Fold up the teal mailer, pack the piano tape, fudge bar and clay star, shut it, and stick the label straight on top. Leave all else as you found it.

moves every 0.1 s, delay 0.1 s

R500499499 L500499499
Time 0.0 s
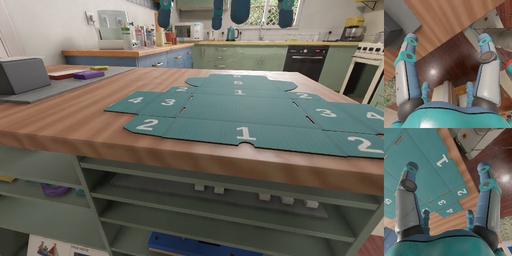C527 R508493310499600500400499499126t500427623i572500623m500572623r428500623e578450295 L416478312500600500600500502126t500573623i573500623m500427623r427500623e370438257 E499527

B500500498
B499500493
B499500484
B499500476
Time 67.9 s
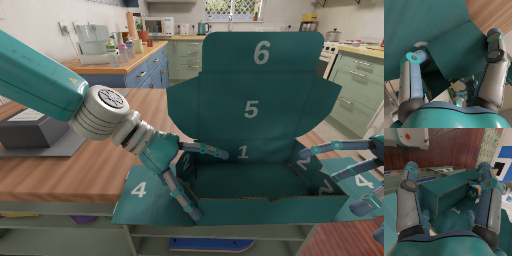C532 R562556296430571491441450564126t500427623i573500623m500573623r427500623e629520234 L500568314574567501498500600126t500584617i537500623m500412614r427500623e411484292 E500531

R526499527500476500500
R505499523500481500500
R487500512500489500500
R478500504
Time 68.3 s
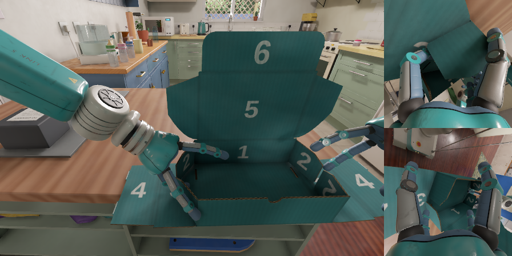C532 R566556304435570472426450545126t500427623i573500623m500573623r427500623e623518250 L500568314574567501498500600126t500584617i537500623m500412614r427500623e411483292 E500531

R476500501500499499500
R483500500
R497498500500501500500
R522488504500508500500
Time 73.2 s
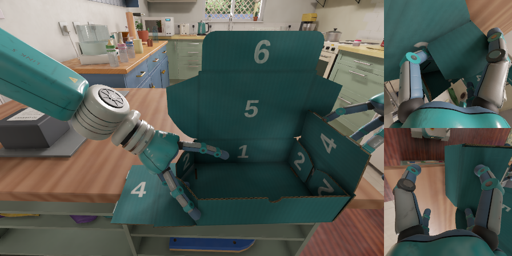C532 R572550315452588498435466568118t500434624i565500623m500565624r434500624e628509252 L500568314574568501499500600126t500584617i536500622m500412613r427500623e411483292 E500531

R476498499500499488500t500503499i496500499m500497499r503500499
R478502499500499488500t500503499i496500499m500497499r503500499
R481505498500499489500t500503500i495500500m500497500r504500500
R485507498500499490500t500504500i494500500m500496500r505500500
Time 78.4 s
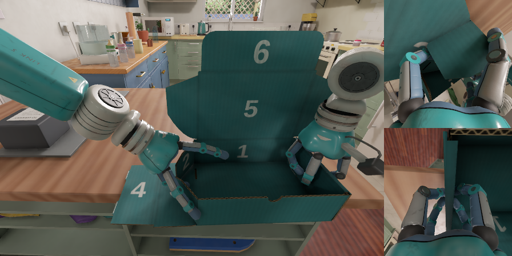C532 R561569316500600500427500568017t500488620i519500619m500518619r488500619e613513266 L500568314574568502498500600126t500584617i536500622m500413614r427500623e411483292 E500531

Ri503500502m500503502
Rr501500501
hold
Rt500502499
R498501500t500501500m500499500
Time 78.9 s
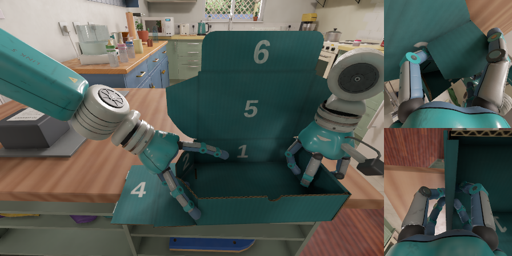C532 R561569316500600500427500568020t500488621i522500621m500522621r487500620e613513266 L500568314574568502498500600126t500584617i536500622m500413614r427500623e411483292 E500531

R498500500t500499500i500500499m500500499r499500499
Rt500498500i502500500m500502500r498500500
Rt500497500i503500500m500504500r496500500
R495502501499500499500t500496500i505500500m500505500r496500500
R492504502499500498500t500480502i514500502m500514502r482500502
R490504502499500498500t500470501i522500502m500522502r468500502
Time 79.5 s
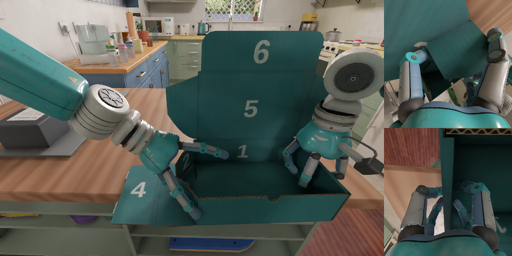C532 R560569316502600499427502568029t500484621i526500621m500526621r484500620e612514267 L500568314574568502498500600126t500584617i536500622m500413614r427500623e411483292 E500531

R489504503499500498500t500459498i528500502m500528502r456500500
R494506503t500470499i530500501m500530501r451500495
R499507500t500477500i528500500m500528500r470500498 L499504498
R501507499t500483502m500519499r483500501 L491500498
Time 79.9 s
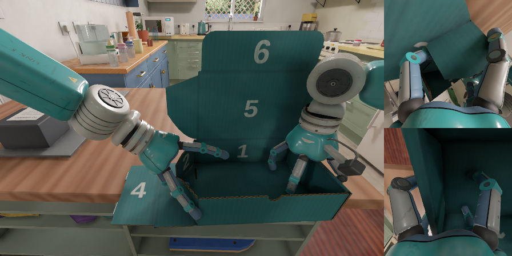C532 R557572317504600498427504568104t500441622i559500624m500558624r436500621e608515269 L500568314574567502498500600126t500584617i536500622m500413614r427500623e411483292 E500531

R500507499m500512499r496500503 L480494497
R499508500m500508498 L472487498499499499500i505500501
R499510499i501500500m500509498 L471482499496496500500i502500502m500503502
R500510499m500510497 L484483499488489501500i496500501m500502501
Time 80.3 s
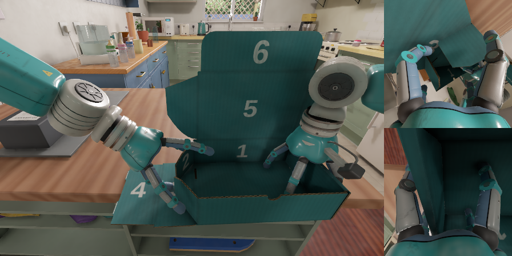C531 R557573317502600500427501568126t500427623i572500623m500567625r427500623e608515268 L491564313574567502497501600126t500580619i546500623m500421618r427500623e404481291 E500531

Rm500511496 L497490499485486501500i496500500
Rm500510496 L501496501491491500500
Rm500510495
Rm500511495
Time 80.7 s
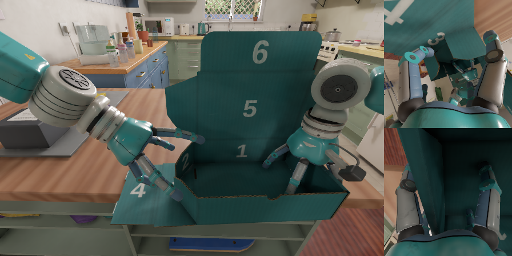C531 R557573317501600501427500568126t500427623i573500623m500570625r427500623e609516268 L489560312573568503482516597126t500579619i542500623m500422619r427500623e401474290 E500531

R500500501500500500500i499500500
Rm500511495
Rm500504498
Rm500496502
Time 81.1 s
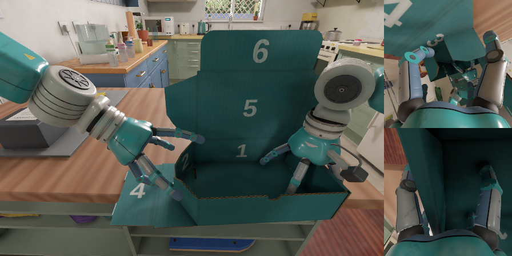C532 R557573317500600501427499568126t500427623i574500623m500580620r427500623e610516266 L489560312573568502482516597126t500579619i542500623m500423619r427500623e401474290 E500531

Ri498500501m500493503
hold
R500501499499500498500 L500499499498498500500
R499505497498500497500 L501498498496496500500
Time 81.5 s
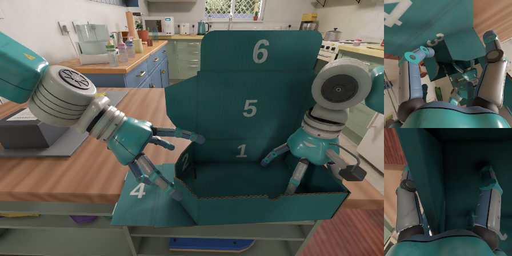C532 R557573317501600501427500568126t500427623i573500623m500574622r427500623e609515267 L489560312573568502482516597126t500579619i542500623m500423619r427500623e401474290 E500531

R499506497498500497500m500498501 L503495497489490501500
Ri498500501m500497501 L505493497481482502500
Rm500496502 L506492498477477502500
L505492498476477502500
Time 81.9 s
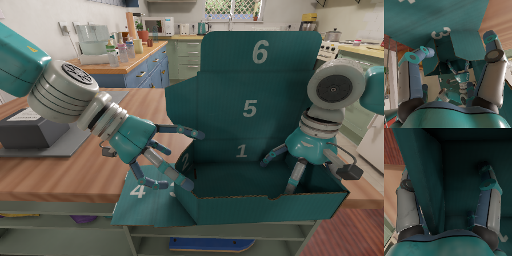C532 R556573317502600499427502568126t500427624i573500623m500575622r427500623e608515268 L490558311572569503463535586126t500579619i542500623m500423619r427500623e403471291 E500531

Rm500495502 L503494498483484501500
Rm500495502 L502497499493493501500
Ri497500501
Rm500494502
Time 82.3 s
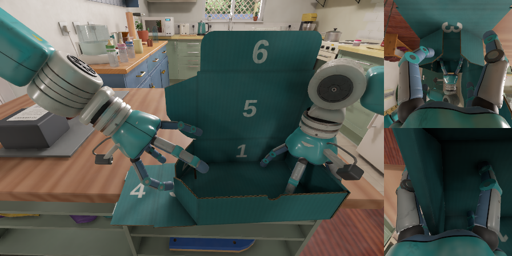C532 R556573317502600500427502568126t500427624i573500623m500575622r427500623e608516268 L491557311570571503446550568126t500579619i542500623m500423619r427500623e407466292 E500531

Rm500494503
Rm500493503 Li502500500
Lt500498502i511500502m500502502
Ri497500502 Lt500495503i522500502m500503503
Rm500492503 Lt500494504i526500500m500504504
Li520500498m500504503
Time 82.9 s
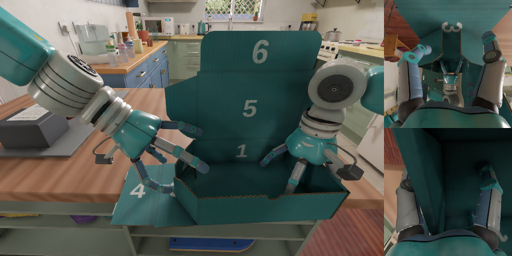C532 R556573317502600500427502568126t500427624i573500623m500575622r427500623e608516268 L491557311570571503447550569126t500577621i553500626m500423620r427500623e407466292 E500531

Rm500491503 Lt500498501
hold
Rm500491504
hold
Rm500490504 L512499501500500501500
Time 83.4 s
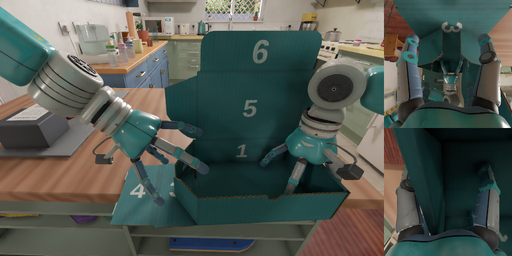C532 R556573317502600499427502568126t500427624i573500623m500574622r427500623e608515268 L491557311570571503447550569126t500573623i572500624m500427623r427500623e407466292 E500531

Ri496500501 L528501503499499504500
Rm500490504 L538502503499499505500
L538501503500499505500
Rm500489504 L536500504500499504500
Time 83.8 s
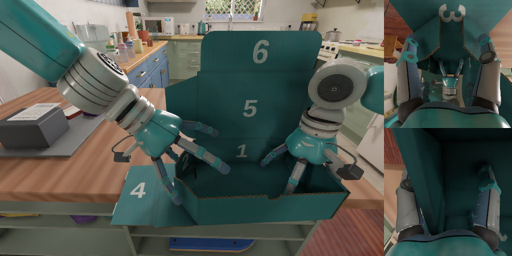C532 R556573317502600500427501568126t500427624i573500623m500574623r427500623e608516268 L503558312566575503444547568126t500573623i573500623m500427623r427500623e425463295 E500531

Ri497500501 L536500504
L534500506i499500500
L529499507500500500500t500498501i496500501
Rm500489503 L520499507t500498501
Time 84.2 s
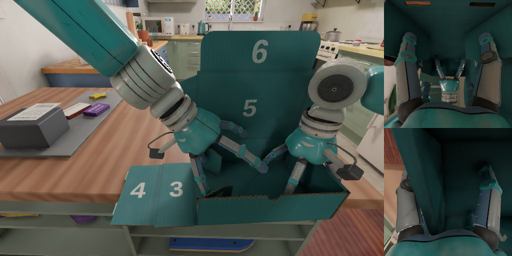C532 R556573317502600500427501568126t500427624i573500623m500574623r427500623e608516268 L518558315564577503442546567126t500574623i574500623m500427623r427500623e441463294 E500531

L512499504i498500500
Rm500488503 L506499495
Rm500488504 L503499483
L501499482i501500500
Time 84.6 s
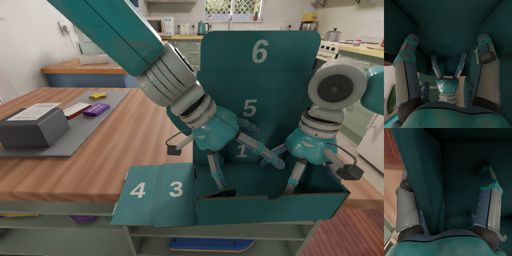C532 R556573317502600500427501568126t500427624i573500623m500574622r427500623e608516268 L523558315564577504442546567126t500572623i571500623m500427623r427500623e444463294 E500531

L498499490i502500500
Rm500487504 L480497496500500498500
L456495498500500496500i505500499
Rm500487505 L442495494500499494500i506500498
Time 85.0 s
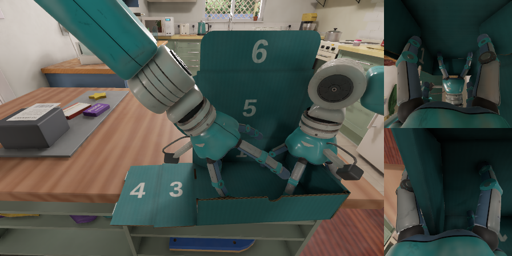C532 R556573317502600500427501568126t500427624i573500623m500574622r427500623e608516268 L519558310565576504442546567126t500572624i568500625m500427623r427500623e438463295 E500531

Ri496500502 L441497486500499493500i505500498
Rm500487505 L448499474501498493500i502500499
L454502463501496492500t500501500i499500500
Rm500486505 L458503456501496492500
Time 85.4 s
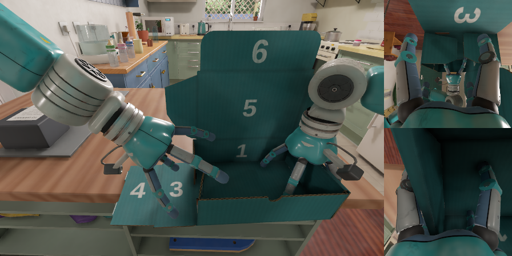C532 R556573317502600500427501568126t500427624i573500623m500574623r427500623e608516268 L495557304572570506445551567126t500572624i574500623m500427623r427500623e406469292 E500531

L459503454501496492500
L460503455501496492500
L459504455501495492500
L464512461501496492500
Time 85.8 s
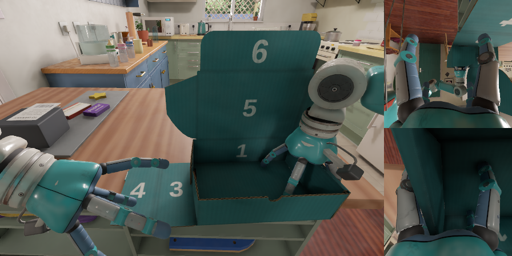C532 R556573317502600500427501568126t500427624i573500623m500573623r427500623e608516268 L477558284579560512447556564126t500573624i572500623m500427623r427500623e377483274 E500531

Rm500486504 L472524470501497492500
L482538482500498494500
L491551493500499496500
Rm500486504 L497559500500499496500
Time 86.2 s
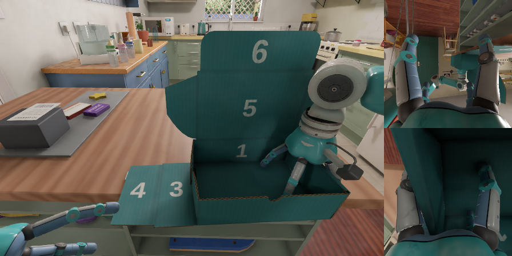C532 R556573317502600500427501568126t500427624i572500623m500573623r427500623e608516268 L465568271584552517450560563126t500573624i572500623m500427623r427500623e362500248 E500531

L499562502500499496500
Ri497500501 L499547501e519542473
L500521500500500499500e510520486
L500504500e503504497
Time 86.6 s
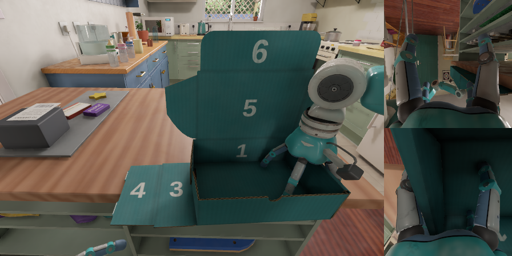C532 R556573317502600500427501568126t500427624i573500623m500573623r427500623e608516268 L464592271587547517454563563126t500573624i572500623m500427623r427500623e369521235 E500531

Le500499501
L500499500
hold
L499499508
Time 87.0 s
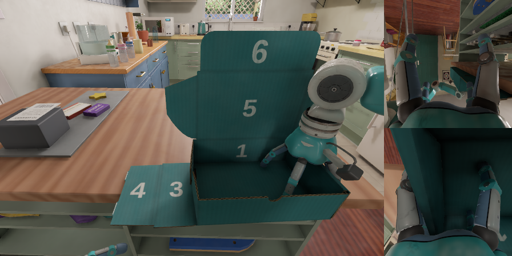C532 R556573317502600500427501568126t500427624i573500623m500573623r427500623e608516268 L464594271587547517454563563126t500573624i572500623m500427623r427500623e370522234 E500531

L499498521
Rm500485505 L499492526
L499483520500500501500
L498475511500501503500
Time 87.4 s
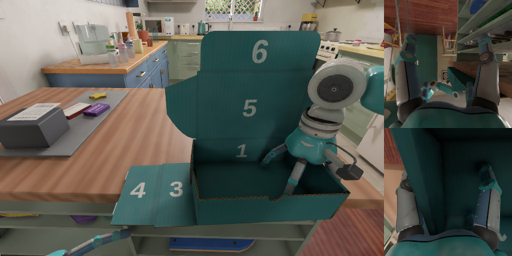C532 R556573317502600500427501568126t500427624i573500623m500573623r427500623e608516268 L463593278587547517454563563126t500573624i572500623m500427623r427500623e371521239 E500531

L500468504499501504500
L503465501499502506500
L505465500498504509500
L506465501498505511500
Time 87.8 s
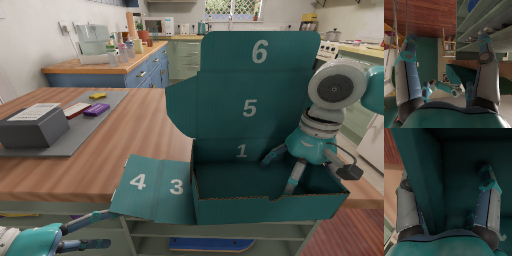C532 R556573317502600500427501568126t500427624i573500623m500573623r427500623e608516268 L463580281584552515451560563126t500573624i572500623m500427623r428500624e367507250 E500531

L509467503499508511500
L511468504500511511500r498500499
L512470508500512510500
L510477522500510508500
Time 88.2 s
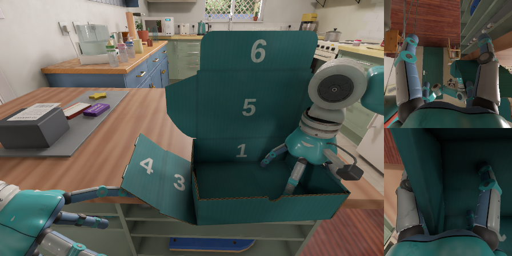C532 R556573317502600500426501568126t500427624i573500623m500573623r427500623e608516268 L467565282574567504449553568126t500573624i572500623m500427623r429500624e379475277 E500531

L508484538500507505500r497500498
L508488546500505503500r496500498
L509490546500502502500
Ri498500501 L513489541500496505500r495500499
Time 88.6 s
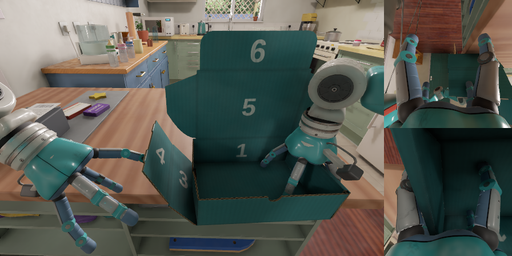C532 R556573317502600500427501568126t500427624i573500623m500573623r427500623e608516268 L470559296570572497452549572126t500573624i572500623m500427623r429500623e387467283 E500531

L516488533500491507500r496500499
L512492519500493505500r497500499
L504497506500497502500
Ri497500501
